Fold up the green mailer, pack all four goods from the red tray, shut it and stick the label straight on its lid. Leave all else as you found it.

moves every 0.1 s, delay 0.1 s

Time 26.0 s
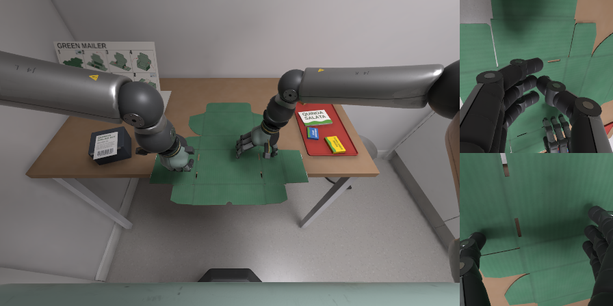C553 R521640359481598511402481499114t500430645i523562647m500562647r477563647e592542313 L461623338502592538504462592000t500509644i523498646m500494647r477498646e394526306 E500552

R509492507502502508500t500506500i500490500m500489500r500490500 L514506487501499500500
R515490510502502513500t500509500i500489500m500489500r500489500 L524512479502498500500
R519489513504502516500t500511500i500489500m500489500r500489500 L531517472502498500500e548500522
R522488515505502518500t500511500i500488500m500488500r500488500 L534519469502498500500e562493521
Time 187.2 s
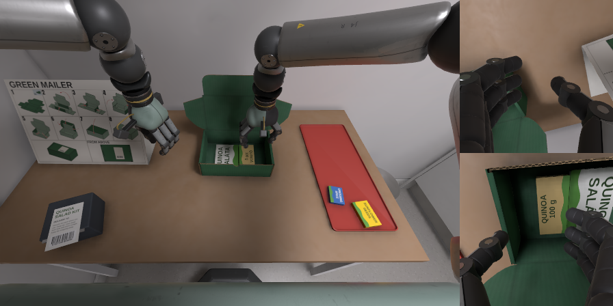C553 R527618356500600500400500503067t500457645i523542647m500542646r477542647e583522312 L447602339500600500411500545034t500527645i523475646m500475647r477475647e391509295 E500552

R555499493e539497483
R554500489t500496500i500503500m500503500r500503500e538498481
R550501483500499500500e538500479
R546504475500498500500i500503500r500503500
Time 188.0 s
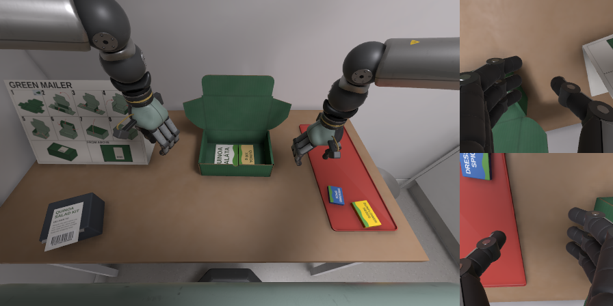C553 R568622337500600501400500497073t500454645i523544647m500544646r477545647e619524289 L447602339500600500411500545034t500527645i523475646m500475647r477475647e391509295 E500552

R539509462499497499500e532511464
R539509462500496499500e532514459
R539508462500496500500e529518456
R539508462499497500500
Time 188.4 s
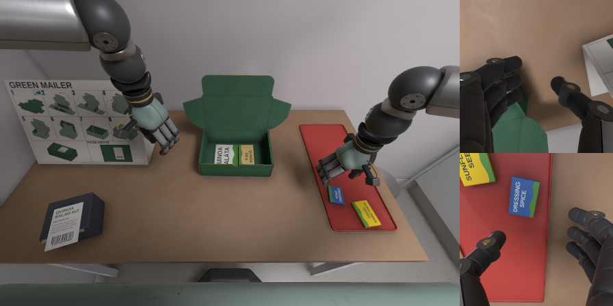C553 R585626320500600501400500491073t500454645i523545647m500544646r477545647e633531270 L447602339500600500411500545034t500527645i523475646m500475647r477475647e391509296 E500552

R538508462500497499500
R533508466500497499500
R527506472
R519504481499499499500e505512475
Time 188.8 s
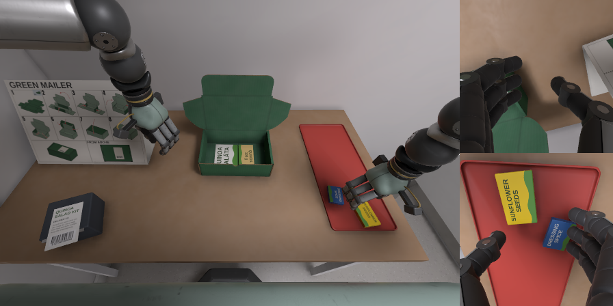C553 R599630306500600501401500487073t500454645i523545647m500544646r477545647e641544249 L447602339500600500411500545034t500527645i523475646m500475647r477475647e391509296 E500552

R510502490e502503490
R503500496500499499500e500498497
hold
R499499500500500500500
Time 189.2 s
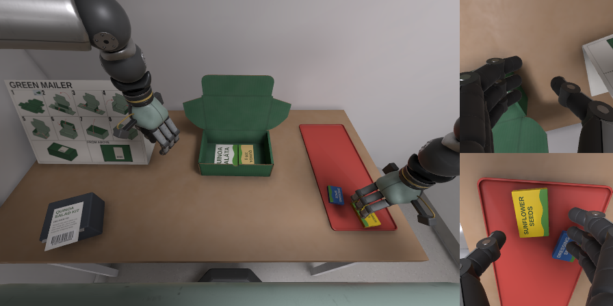C553 R602631304501600500401501486073t500454645i523545647m500544646r477545647e642546245 L447602339500600500411500545034t500527645i523475646m500475647r477475647e391509296 E500552

hold
Rt500501500i500499500m500499500
R502511497i500499500
R506527495t500505500i500498500m500497500r500498500
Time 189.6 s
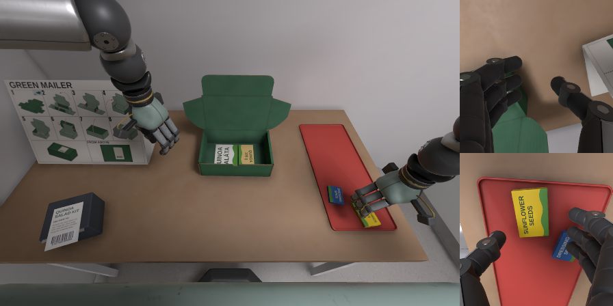C553 R603633304500600500401500486072t500454645i523544647m500544646r477545647e642546245 L447602339500600500411500545034t500527645i523475646m500475647r477475647e391509296 E500552

R507530494t500502500m500498500
R503520496t500503500
R500512498t500500501i500499500
R499510499t500500501r500499500
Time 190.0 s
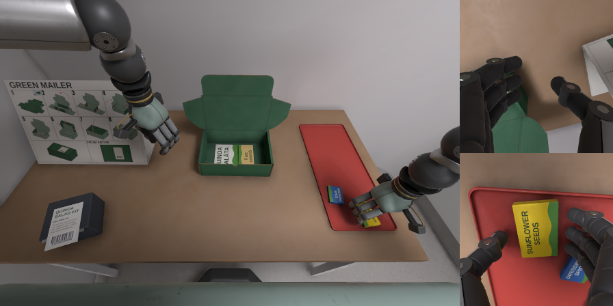C553 R604643302500600500401500486068t500457645i523543647m500542646r477543647e642548245 L447602339500600500411500545034t500527645i523475646m500475647r477475647e391509296 E500552

R499507499t500499500
hold
hold
Ri500499500m500499500r500499500
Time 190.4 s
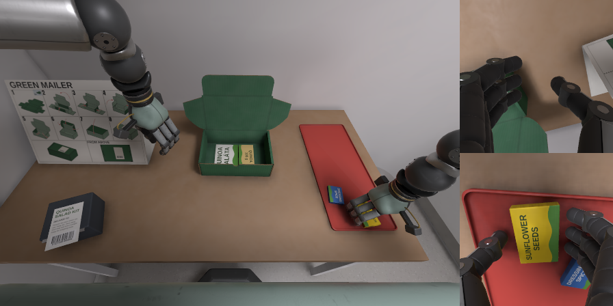C553 R604645303500600500401500486069t500456645i523542647m500542646r477542647e642549245 L447602339500600500411500545034t500527645i523475646m500475647r477475647e391509296 E500552

Rt500504500i500496500m500496500r500496500
Rt500505500i500495500m500495500r500495500
Rt500505500m500495500r500495500
Rt500505500i500495500m500495500r500495500
Rt500505500i500495500m500495500r500495500
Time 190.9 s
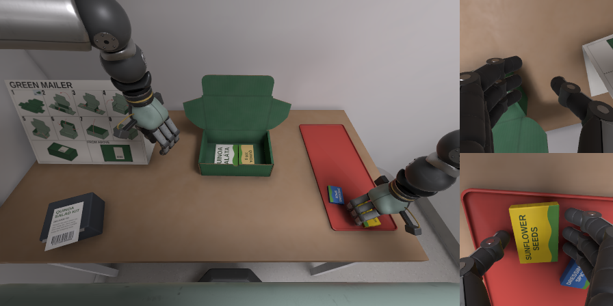C553 R604645303500600500401500486060t500460645i523540647m500538646r477539646e642549245 L447602339500600500411500545034t500527645i523475646m500475647r477475647e391509296 E500552

Rt500505500i500495500m500495500r500495500
Rt500505500i500495500m500495500r500495500
Rt500505500i500495500m500495500r500495500
Rt500505500i500495500m500495500r500495500
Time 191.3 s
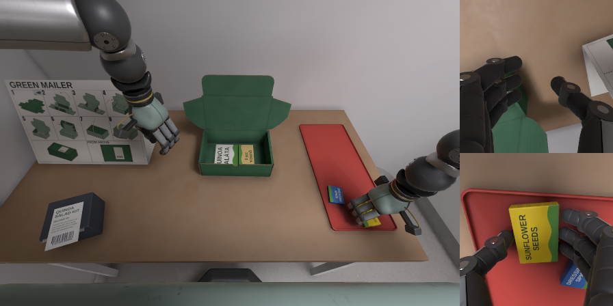C553 R604645303500600500401500486050t500465645i523535647m500533646r477535646e642549245 L447602339500600500411500545034t500527645i523475646m500475647r477475647e391509296 E500552

Rt500500499i500495500m500501500r500495500
Ri500495500r500495500
Rt500504499i500499500m500498500r500499500
Rt500510499i500498500m500496500r500498500
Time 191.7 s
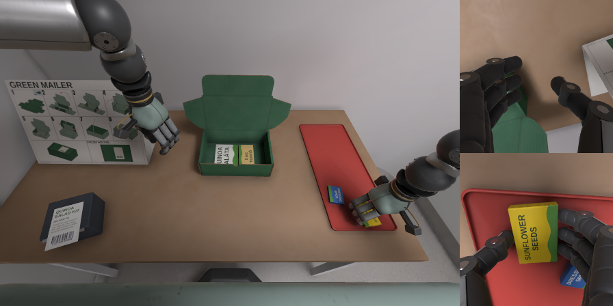C553 R604645303500600500401500486050t500465645i523532647m500533646r477532646e642549245 L447602339500600500411500545034t500527645i523475646m500475647r477475647e391509296 E500552

Rt500514497i500496499m500494499r500497499
Rt500513498m500494499r500495499
Ri500494499m500493499r500494499
Rt500511498
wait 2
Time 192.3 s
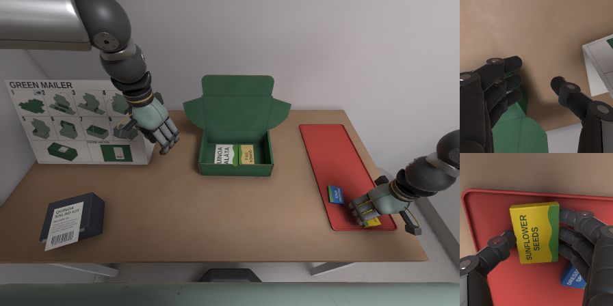C553 R604645303500600500401500486047t500468645i523533646m500533646r477533646e642549245 L447602339500600500411500545034t500527645i523475646m500475647r477475647e391509296 E500552

hold
R500495499
R500487500e501502499
R499478508e499498505 Le501502501
R499471519e498490517
R499466530
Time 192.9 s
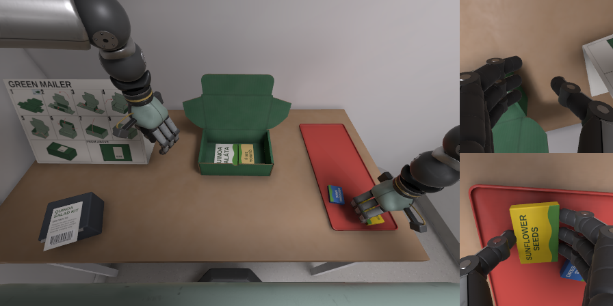C553 R604638305500600500401500486047t500468645i523533646m500532646r477533646e642547247 L447601339500600500411500545034t500527645i523475646m500475647r477475647e391509296 E500552

R499465537
R500473528
R499488511
hold
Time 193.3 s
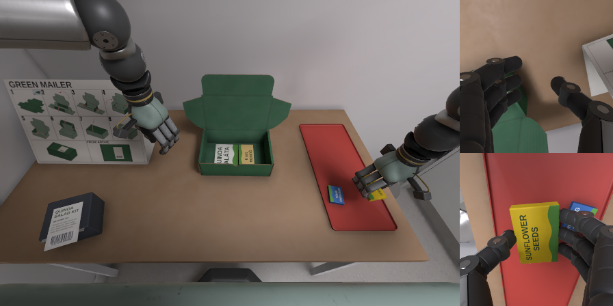C553 R605626317500600500401500486047t500468645i523533646m500532646r477533646e640541255 L447602339500600500411500545034t500527645i523475646m500475647r477475647e391509295 E500552

hold
hold
hold
R499499500
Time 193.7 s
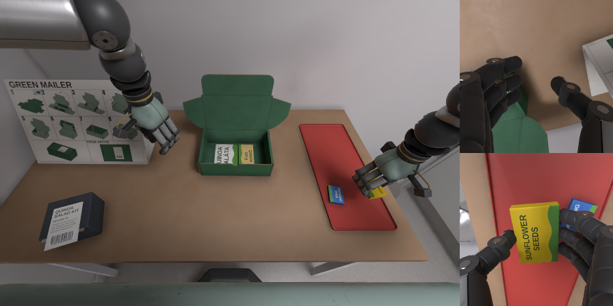C553 R605626318500600500401500486047t500468645i523533646m500532646r477533646e639541256 L447601339500600500411500545034t500527645i523475646m500475647r477475647e391509296 E500552

R500499500
R500499500
hold
hold
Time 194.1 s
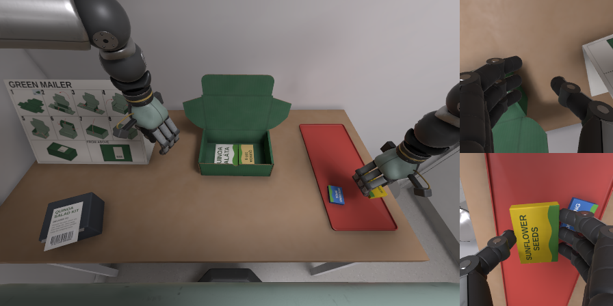C553 R605626318500600500401500486047t500468645i523533646m500532646r477533646e639541256 L447601339500600500411500545034t500527645i523475646m500475647r477475647e391509296 E500552

R480496512500501500500
R462494525500503500500
R453493531500504500500
R454493530500504500500e474479546
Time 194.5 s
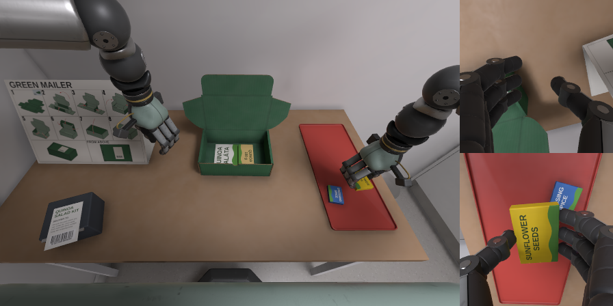C553 R592625327500600500401500490047t500468645i523533646m500532646r477533646e633534270 L447602339500600500411500545034t500527645i523475646m500475647r477475647e391509296 E500552

R455492529501504500500e471481544
R456492528501504500500e468485542
R457493528501504500500e466490540
R456493529501504501500e463492538
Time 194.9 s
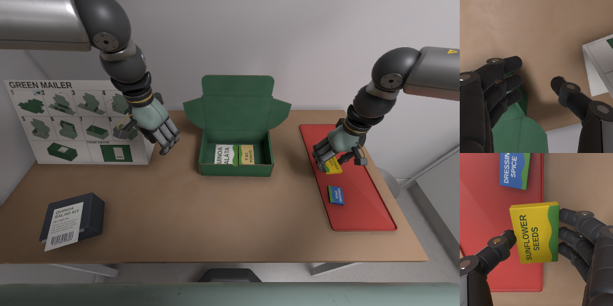C553 R573622340501600500400501496047t500468645i523533646m500532646r477533646e620528288 L447602339500600500411500545034t500527645i523475646m500475647r477475647e391509296 E500552

R454493530500504501500
R454493528500504500500
R453494523501503500500
R452496517e458492525
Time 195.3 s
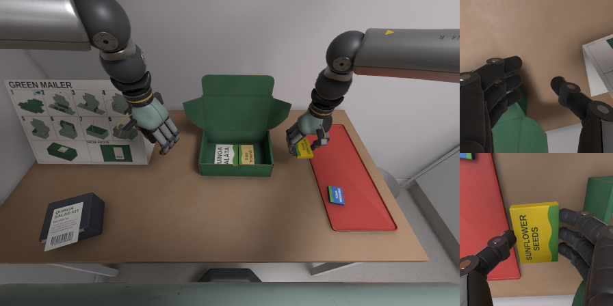C553 R553620352500600500400500502047t500468645i523533646m500532646r477533646e604525302 L447602339500600500411500545034t500527645i523475646m500475647r477475647e391509295 E500552

R449498511e455488522
R449499506e457494519
R447500503e457501518
R446500503e457503516
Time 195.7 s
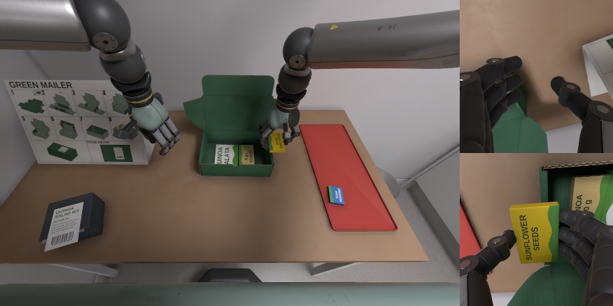C553 R531620356501600500400501502047t500468645i523533646m500532646r477533646e585522311 L447602339500600500411500545034t500527645i523475646m500475647r477475647e391509296 E500552

R446500503e455503514
R447500502
R447500502
R448502502
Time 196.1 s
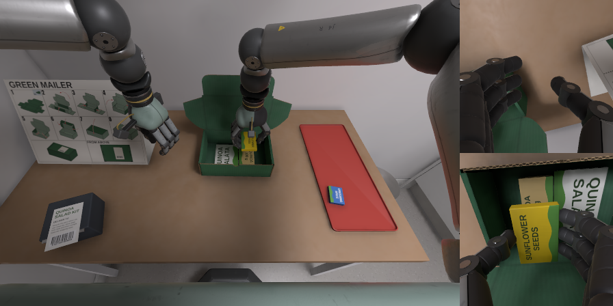C553 R508620357500600500400500502047t500468645i523533646m500532646r477533646e565524317 L447602339500600500411500545034t500527645i523475646m500475647r477475647e391509295 E500552

R457508502
R469517502
R483530500
R496538499
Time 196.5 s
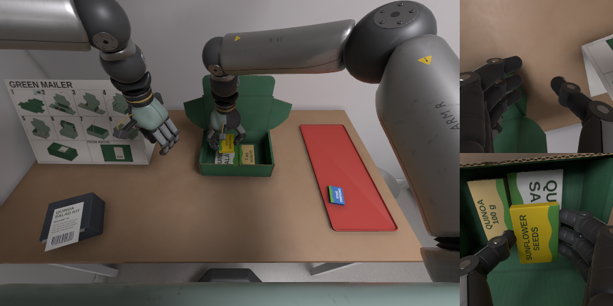C553 R493628358501600500400501502047t500468645i523533646m500532646r477533646e551531319 L448602339500600500411500545034t500527645i523475646m500475647r477475647e392509296 E500552

R502537499
R502529500
R501520499
R501512498
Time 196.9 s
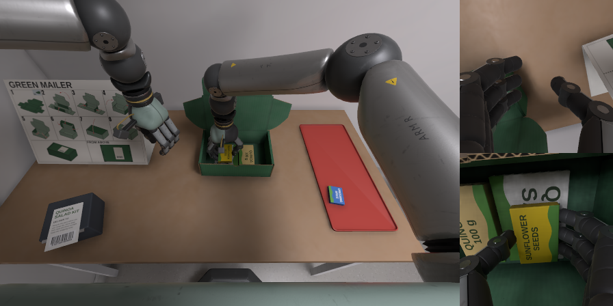C553 R493641358500600500400500502047t500468645i523533646m500532646r477533646e549539320 L447602339500600500411500545034t500527645i523475646m500475647r477475647e391509295 E500552

R501505498
R501501499
hold
hold
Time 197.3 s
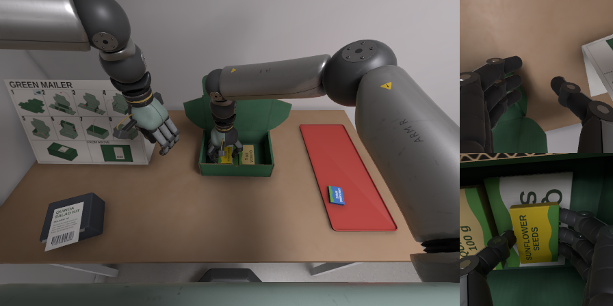C553 R493643359500600500400500502047t500468645i523532646m500532646r477532646e550540320 L447602339500600500411500545034t500527645i523475646m500475647r477475647e391509296 E500552

Rt500505500i500497500m500497500r500497500
Rt500501500i500500501m500500501r500500501
Rt500499500i500501500m500501500r500501500
Ri500501500m500501500
Ri500502500m500502500r500502500
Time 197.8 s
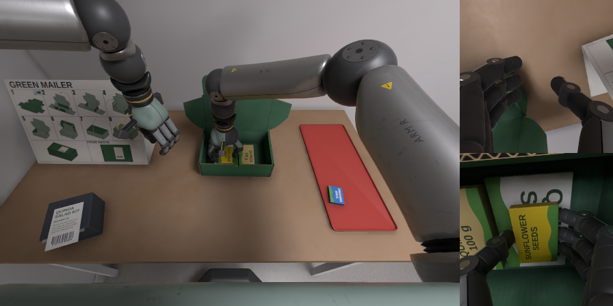C553 R493643359500600500400500502050t500465645i523533646m500533647r477533647e550540320 L447602339500600500411500545034t500527645i523475646m500475647r477475647e391509296 E500552

Rt500500499i500502500m500502500r500502500
Rt500495500i500506500m500506500r500506500
Rt500493500i500508500m500507500r500507500
Rt500495500i500508500m500508500r500508500
Ri500506500
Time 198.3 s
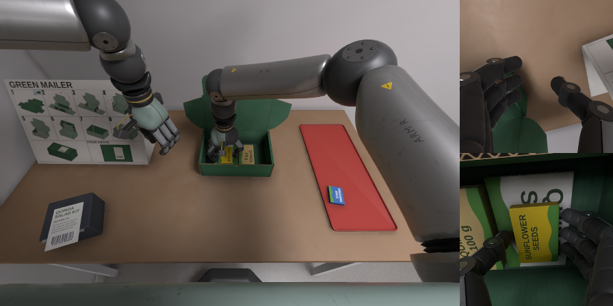C553 R493643359500600500400500502060t500460645i523539646m500538646r477539646e550540320 L447602339500600500411500545034t500527645i523475646m500475647r477475647e391509296 E500552

Ri500505500m500505500r500504500
Rr500501500
R501490499i500499500m500500501r500497500
R501472498i500496500m500497500r500496500
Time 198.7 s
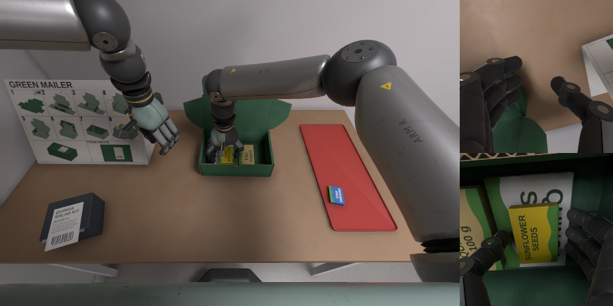C553 R493642358500600500400500502065t500460645i523543646m500543646r477542646e550540320 L448602339500600500411500545034t500527645i523475646m500475647r477475647e391509295 E500552

R502459498m500496500
R503456497500501500500
R511462497m500498500
R522472496e518475494
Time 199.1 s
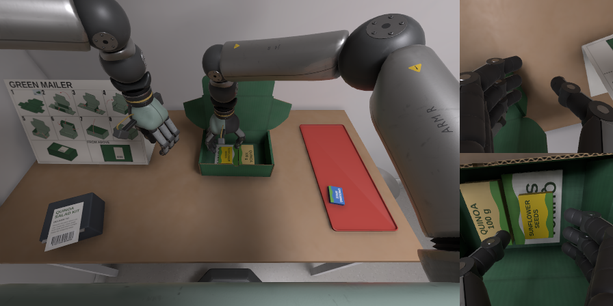C553 R495624358500600500400500503062t500460645i523539646m500539647r477539646e554530319 L448602339500600500411500545034t500527645i523475646m500475647r477475647e391509296 E500552

R536483496e528476493
R547491495e538486494
R551496495e543495494
R554498495e544496491 L501499499
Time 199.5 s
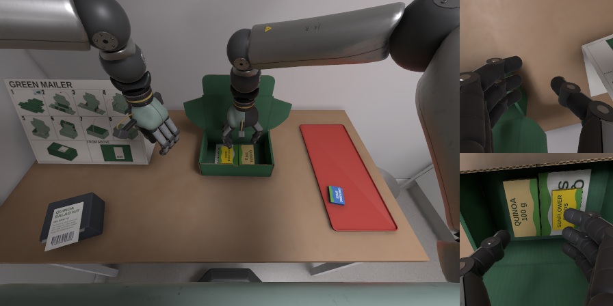C553 R513620356500600500400500503061t500460645i523539646m500539647r477539646e570522315 L448602339500600500411500545034t500527645i523475646m500475647r477475647e391509295 E500552

R553497495e542496489
R552497495e540497487
R552497494e539498485
R552498493e538499483
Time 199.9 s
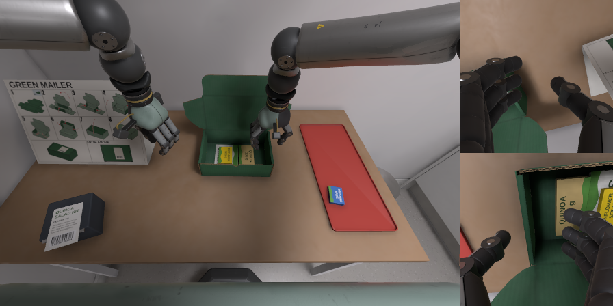C553 R535619354500600500400500503061t500460645i523539646m500539647r477539646e589520309 L447602339500600500411500545034t500527645i523475646m500475647r477475647e391509295 E500552

R550499489t500497500i500502500m500503500r500503500e537501482
R546502482500502500500e536502480
R542505474500504500500e535504478
R538507467500504500500e536506475
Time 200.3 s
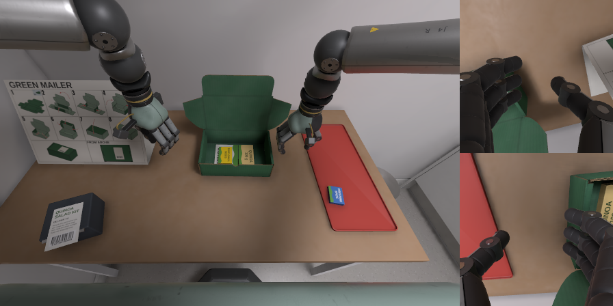C553 R555620347500600501400500505066t500458645i523541646m500541647r477541646e606521299 L447602339500600500411500545034t500527645i523475646m500475647r477475647e391509295 E500552

R535509464500504500500
R535510462499505499500
R535510462499506499500
R535509462500505500500
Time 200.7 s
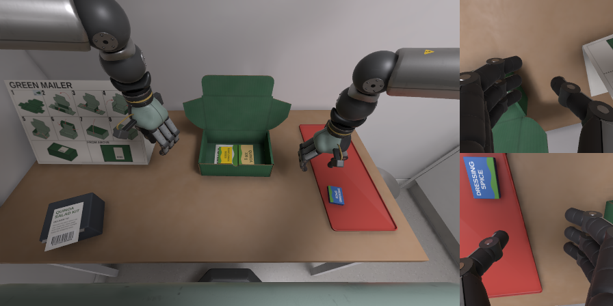C553 R571624332500600500401500513066t500457645i523541646m500541647r477541646e622526286 L447602339500600500411500545034t500527645i523475646m500475647r477475647e391509296 E500552

R536510461500505500500
R535509462500505500500
R526507470499504500500e519513468
R512503485
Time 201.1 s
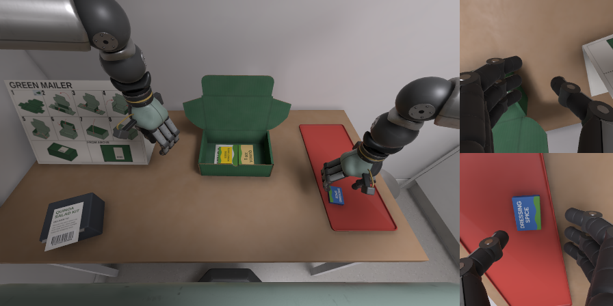C553 R585628317499600500402499520066t500457645i523541646m500541647r477541646e634533268 L447602339500600500411500545034t500527645i523475646m500475647r477475647e390509296 E500552

hold
R498499501500500499500
hold
hold
